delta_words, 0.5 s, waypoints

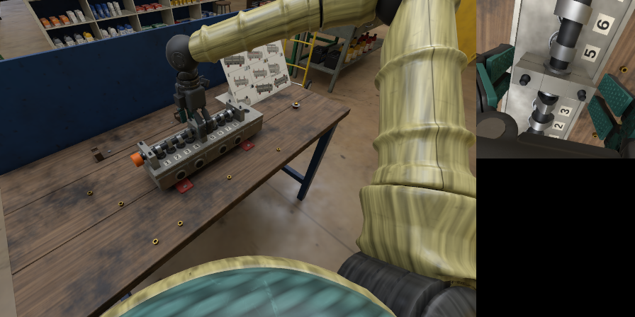R -142 424 552, -1 100 1, 68 1 -73, 97. Base. Camera 572, 0 73 68, 100 0 0

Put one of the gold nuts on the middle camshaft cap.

R right 13 up 45 near 14 cw 6 close 7
